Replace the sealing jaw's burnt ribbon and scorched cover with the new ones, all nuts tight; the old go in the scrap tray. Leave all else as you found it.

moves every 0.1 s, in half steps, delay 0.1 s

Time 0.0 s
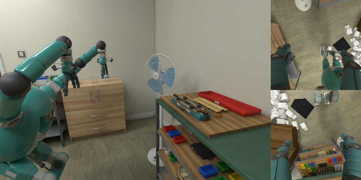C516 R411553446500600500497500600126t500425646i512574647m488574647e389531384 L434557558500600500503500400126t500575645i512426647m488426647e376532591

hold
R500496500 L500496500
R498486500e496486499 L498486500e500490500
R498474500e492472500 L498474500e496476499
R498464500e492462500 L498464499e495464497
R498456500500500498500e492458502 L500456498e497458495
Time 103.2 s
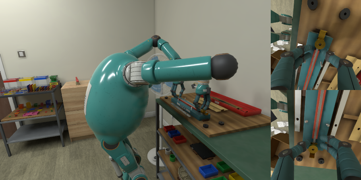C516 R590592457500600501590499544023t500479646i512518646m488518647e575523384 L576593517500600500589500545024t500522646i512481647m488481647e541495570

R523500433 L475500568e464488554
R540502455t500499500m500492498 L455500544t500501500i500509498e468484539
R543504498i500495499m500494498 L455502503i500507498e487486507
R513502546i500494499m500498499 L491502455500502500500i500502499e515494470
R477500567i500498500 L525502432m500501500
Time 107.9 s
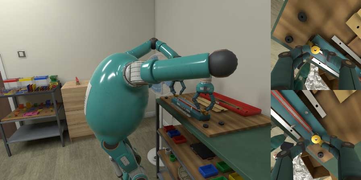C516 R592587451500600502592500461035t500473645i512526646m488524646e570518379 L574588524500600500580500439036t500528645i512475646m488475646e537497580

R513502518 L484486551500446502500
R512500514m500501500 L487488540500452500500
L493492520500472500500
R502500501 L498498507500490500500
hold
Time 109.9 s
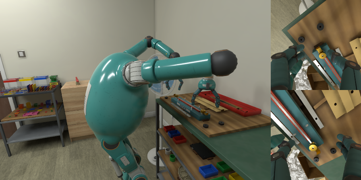C516 R600586463500600502597501475107t500437645i512561647m488561647e578521390 L571584534500600500590500456077t500548646i512454647m488454647e529494588

R556500585500472500500t500506500i500489500m500489500 L502498500500548500500t500523500i500477500m500477500
R556500587500472498500t500505500i500489500m500489500 L500498500500548500500t500515500i500482500m500483500
R556502587500472498500t500506500i500489499m500489499 L500500500500548500500t500510499
R556502587500472498500t500507500i500489494m500488494 L500500500500548500500
R553508584500472500500t500508500i500488490m500488490 L500500500500546500500t500502500m500499500e500502500
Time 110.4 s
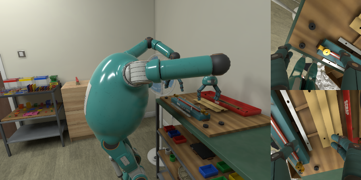C516 R615587487499600501600501502081t500447646i512544646m488544645e586525417 L571583534500600500560500420126t500573646i512427647m488428647e529497589

R549518574500472500500t500509499i500487485m500487485 L500500500500546500500
R532530546501472498500t500509496i500489489m500489489 L500500500500548500500
R513536518501474498500t500509492i500490493m500490493 L500500500500544500500
R502526501501484498500t500509489i500497498m500497498 L500500498500528500500
Rt500512487i500495499m500495499
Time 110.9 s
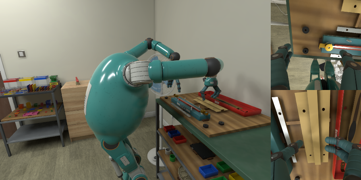C516 R622593498499600501597501524052t500459641i512528631m488528631e587530431 L571583534500600500527500404126t500573646i512427647m488428647e529498590

Rt500511491
R500502500t500509495
Rt500505499i500499500m500499500
R500500500t500499503i500495499m500495499
Rt500502500i500499500m500499500
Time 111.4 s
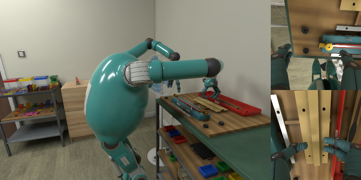C516 R622594498500600502597500525035t500473630i512525631m488525631e587530431 L571583534500600500525500403126t500573646i512427647m488428647e529498590

R500506500t500503499
R500518502
R500528502
R500530500
R500524500
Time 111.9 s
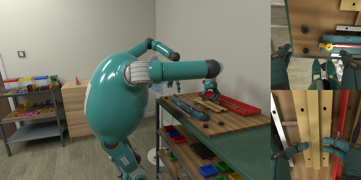C516 R622599498500600502597500525031t500475629i512523631m488523630e587533431 L571583534500600500525500403126t500573646i512427647m488428647e529498590

R500518500
R500514500
hold
R500502500
hold
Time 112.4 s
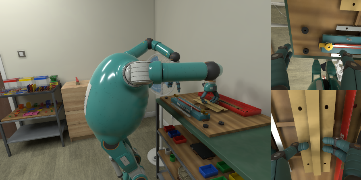C516 R622602498500600502597500525031t500475629i512523631m488523630e587535432 L571583534500600500525500403126t500573646i512427647m488428647e529498590

hold
Rt500504500i500495500m500495500
hold
Ri500495500
Rt500503500i500495500m500495500
Rt500503500i500495500m500495500
Rt500503500i500495500m500495500
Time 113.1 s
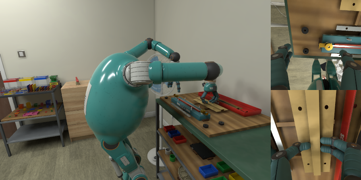C516 R622602498500600502597500525021t500479630i512517631m488518630e587535432 L571583534500600500525500403126t500573646i512427647m488428647e529498590

Rt500503500i500495500m500495500
Rt500500499i500499499m500499499
Rt500503498i500498499m500499499
hold
Rt500504498i500497499m500497499
hold
Rt500504498
Rt500505498i500496499
hold
Rt500506497m500496498
R500500500i500495498m500495498
R500498500
R500494500t500508497i500494498m500494498
R500490500e499488502
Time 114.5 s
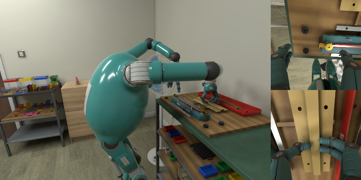C516 R622602498500600502597500525017t500481630i512515631m488515630e587534431 L571583534500600500525500403126t500573646i512427647m488428647e529498590

R500486500e499486502
R500488500e500490502
R500496500t500508495i500493496
hold
hold
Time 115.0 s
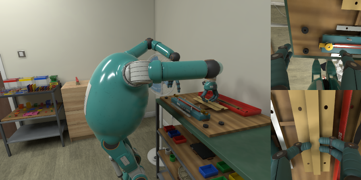C516 R622599498500600502597500525017t500481630i512515631m488515631e587532432 L571584534500600500525500403126t500573646i512427647m488428647e529498590

hold
R493482498
R483464496
R463458491
R443464485499500502500
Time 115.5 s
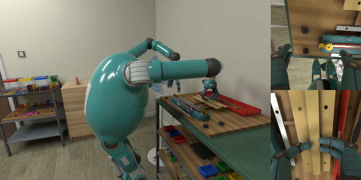C516 R620595497500600502597500525017t500481630i512515631m488515631e587530430 L571583534500600500525500403126t500573646i512427647m488428647e529498590

R427476481
R421490480
R419498479
R419500481
R422504482
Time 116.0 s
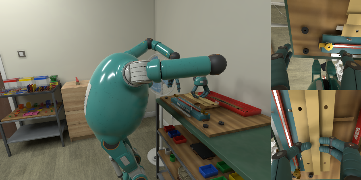C516 R601589492499600501597500525017t500481630i512515631m488515631e586525418 L571583534500600500525500403126t500573646i512427647m488428647e529498590

R428506483
R443506485
R458504490
R478502495
R493502498500502502500
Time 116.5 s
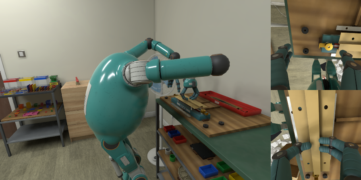C516 R583591488499600501597500525017t500481630i512515631m488515631e585525413 L571583534500600500525500403126t500573646i512427647m488428647e529498590

hold
hold
R502498501500498500500
R503498503
hold
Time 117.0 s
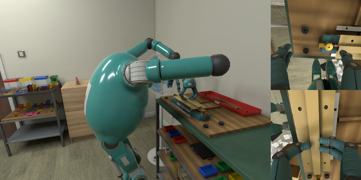C516 R583591487499600501597501524017t500481630i512515631m488515631e585525412 L571583534500600500525500403126t500573646i512427647m488428647e529498590

hold
hold
R500502498
R500504498
R500506498
R500506500
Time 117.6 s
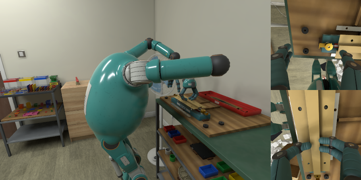C516 R583591488499600501597501525017t500481630i512515631m488515631e585525412 L571583534500600500525500403126t500573646i512427647m488428647e529498590

R500508500
R500508500
R500506500
hold
hold
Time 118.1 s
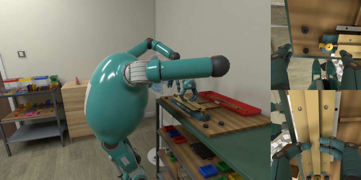C516 R583593488499600501597501525017t500481630i512515631m488515631e586526412 L571583534500600500525500403126t500573646i512427647m488428647e529498590

hold
R500506500
R500514500e501500506
R500516500
R500512500
R500508500
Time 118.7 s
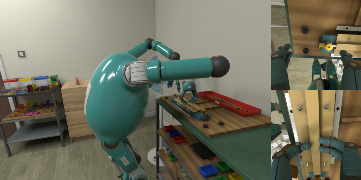C516 R583596488499600501597501525017t500481630i512515631m488515631e586527413 L571583534500600500525500403126t500573646i512427647m488428647e529498590

R500506500
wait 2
Rt500506497i500495498m500495498
R500498500t500502499i500498499m500498499
R500494500t500499500i500501500m500501500
R501488498t500498500i500502500m500502500
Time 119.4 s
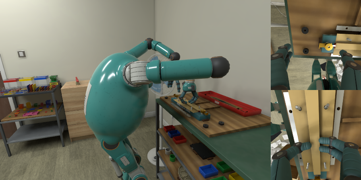C516 R583597488499600501597501525017t500481630i512515631m488515631e586527413 L571583534500600500525500403126t500573646i512427647m488428647e529498590

R507474488t500496500i500504500m500504500
R516460473t500492500i500510500m500509500
R529458452m500509500
R535466440t500496499
R523482459
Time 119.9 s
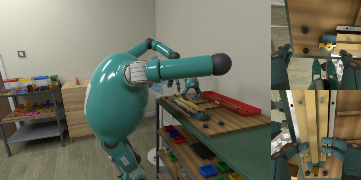C516 R587589482499600501597501525031t500474630i512522631m488522631e584523406 L571583534500600500525500403126t500573646i512427647m488428647e529498590

R509494485
R500500500498500499500
R500500502
Ri500501500m500501500
R500500500t500495506i500506505m500506505
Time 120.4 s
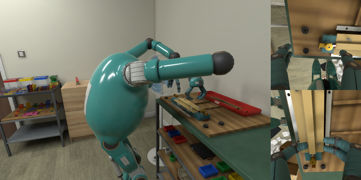C516 R590586477499600501597500525035t500473629i512525631m488525631e583522402 L571583534500600500525500403126t500573646i512427647m488428647e529498590

Rt500481515i500521514m500521514
Rt500463517i500538516m500537516
Rt500463511i500542510m500541510
Rt500469502
Rm500515499
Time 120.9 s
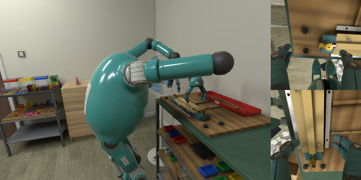C516 R589586477499600501597500525112t500437647i512566648m488565648e583522402 L571583534500600500525500403126t500573646i512427647m488428647e529498590

Ri500504499
hold
R501500496t500501500m500499500 L501500498500506500500
R504500476500504500500t500505501i500497501m500496501 L507504486500540500500
R509500453501508498500t500501500i500498500m500498500 L516512473500576498500e524512480
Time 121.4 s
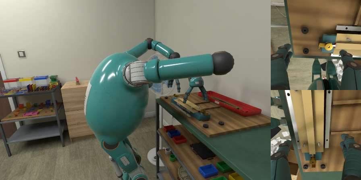C516 R590586476499600501597500525126t500426645i512574647m488573647e582522400 L571583534500600500519500402126t500573646i512427647m488428647e530499589

R515502426501510498500t500505501i500496501m500497501 L525520459501590498500
R517504409501512498500t500499499i500500499m500501499 L527530450503592497500
R515524416501510498500 L520546462503592497500
R512540433501510496500t500497499m500501499 L512554481501594498500
R507548463501510496500i500501500e485510473 L504548493502594500500e515530492
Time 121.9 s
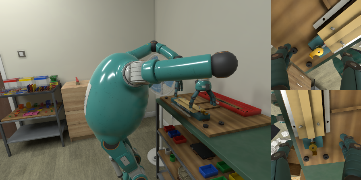C516 R593589457502600502599498516126t500429646i512571647m488572647e574521384 L577591524502600502446502416126t500573646i512427647m488428647e539505582

R502544489500510498500 L500534498504586499500
R500526500500506498500 L500518500501554498500
R500510500
L500500500500502500500
hold
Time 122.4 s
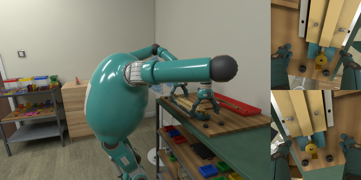C516 R595598452504600502599495509126t500427645i512572647m488572646e573524380 L578599523504600501408504461126t500573646i512427647m488428647e541511582

R500502502 L500502500
R499510502 L500508500
R499518504 L500516498
R499520504 L501520496
R499518502 L501518496
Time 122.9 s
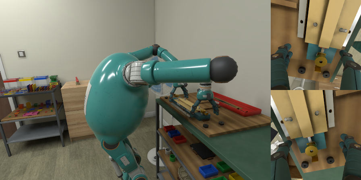C516 R594600453504600502599495509126t500427645i512572647m488572646e573525381 L577600523503600502408504461126t500573646i512427647m488428647e542512581

R499512502 L501512496
R499506504 L501506496
R498502509 L502504493
R498502509 L502502491
R498502509 L502500491
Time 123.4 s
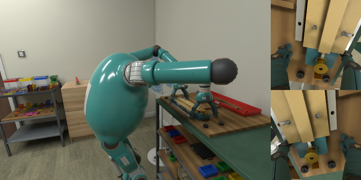C516 R594602454504600502599496509126t500427645i512572647m488572646e574527382 L578603521503600502408504461126t500573646i512427647m488428647e543514580

R498500509 L502500491
Rt500501501 Lt500500499
hold
L502500493500498498500
hold
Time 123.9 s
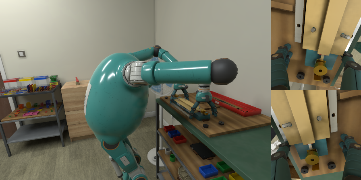C516 R594602455504600501599496511126t500427646i512572647m488572646e575527383 L578604521503600502407504462126t500573645i512427647m488428647e544514579

hold
R499498506 L501494496t500501500
R499492506 L501488496
R499480504 L503478495
R499468504t500499499 L502468493
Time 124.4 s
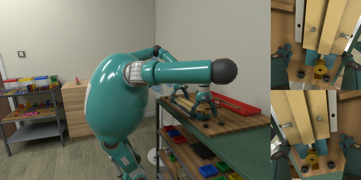C516 R594601455504600501599496511126t500428646i512572647m488572646e575526383 L578602521503600503407504463126t500573645i512427647m488428647e543513579

R501458506t500498499 L501460494
R503454505 L503454497
R510456508t500497499 L512456499
R519462510 L521462501e495476495
R526474512t500497499 L525472502t500502500e500486492
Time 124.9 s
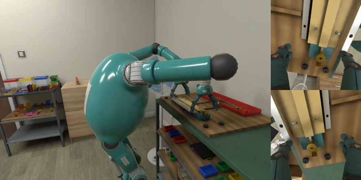C516 R595592455505600501599495511126t500428646i512572647m488572646e574522382 L579593521504600503407504463126t500573646i512427647m488428647e541509580

R528484514 L527484502e502496493
R524494513 L523496503
R517498510502502500500t500498499 L519498502t500502499
R510502508 L512502497
hold
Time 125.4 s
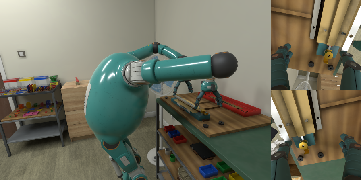C516 R601588457504600501599495511126t500427646i512572647m488572646e575521385 L585589523504600502407504463126t500573646i512427647m488428647e542507579

L503500495t500501499
R499500504
hold
hold
R499500504 L501500494498494500500
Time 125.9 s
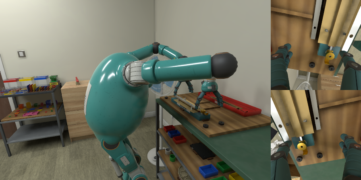C516 R602589457505600502599495511126t500426645i512572647m488572646e576522386 L586590523504600503407504463126t500573645i512427647m488428647e542508579

R499502504 L501502494
R499504506 L501504494
R499506506 L501506494
R499506506t500499499 L501508494
R499508506 L501506494
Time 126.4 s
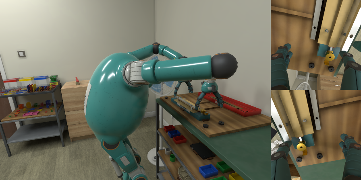C516 R602590457505600501599495511126t500427645i512572647m488572646e576522386 L586591523503600502408504462126t500573645i512427647m488428647e542508579

L501502496
hold
Rt500499500
hold
R499500504 L502500493
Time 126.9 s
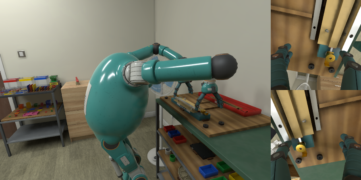C516 R602591457505600502599495511126t500427645i512572647m488572646e576523386 L586592523503600502408504462126t500573645i512427647m488428647e542509579

R499508504 L502508493t500502500
R497516505t500499500 L501516494
R498516507 L501514496
R499510506 L501510494
hold
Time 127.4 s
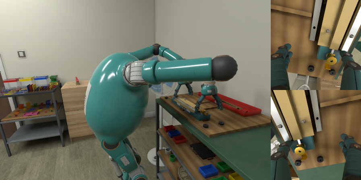C516 R602594457505600501599495511126t500427646i512572647m488572646e576524386 L586595523503600503408504462126t500573646i512427647m488428647e543511578

hold
hold
R501500496 L499498504t500501499
R503494487 L497492513
R503476487e491480490 L497476513
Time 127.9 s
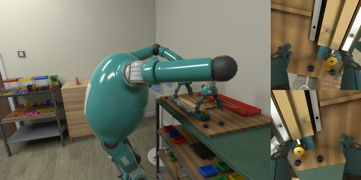C516 R602594456504600502599495511126t500426645i512572647m488572646e576525385 L585595524503600502408504461126t500574645i512427647m488428647e543511579

R505460497 L503460505t500499500
R526464504t500501500 L524464506500500500500
R552478510 L551478514
R574490517 L575492521
R585502520 L586502522
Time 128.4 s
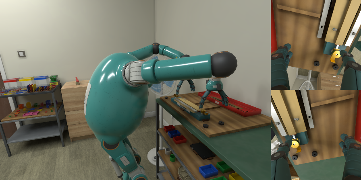C516 R613587457504600502599495510126t500427645i512572647m488572646e577522389 L595588528503600502408504461126t500573645i512427647m488428647e543510578

R570526516 L571526520
R550546510 L548544513e519530477
R526550504 L526550506
R506540501 L509540502
R500522500 L500524500
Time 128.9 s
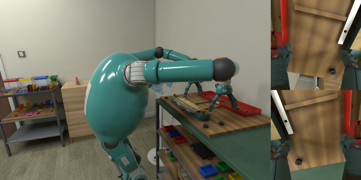C516 R624597460504600502599496510126t500427645i512572647m488572646e581528396 L607598531503600502408504461126t500573645i512427647m488428647e548518573

hold
hold
hold
R498510500 L500510500
R497520503500502500500 L501518498
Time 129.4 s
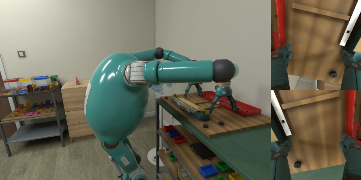C516 R624598460505600502599495510126t500427645i512572647m488572646e581529396 L607599531504600502408504461126t500573645i512427647m488428647e548519573

R499522504 L501522498
R501516504 L501518498
R499512504 L501512496
R497506505 L501504494
R498502507 L502502491
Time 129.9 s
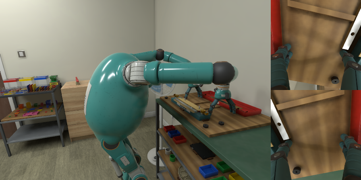C516 R624602461505600502600495509126t500427645i512572647m488572646e582531397 L607603530504600502408504461126t500573645i512427647m488428647e549521572

R498502509 L502502491
R498502509 L502500493
R498502509 L502500491500500498500
L502500491500500498500
hold
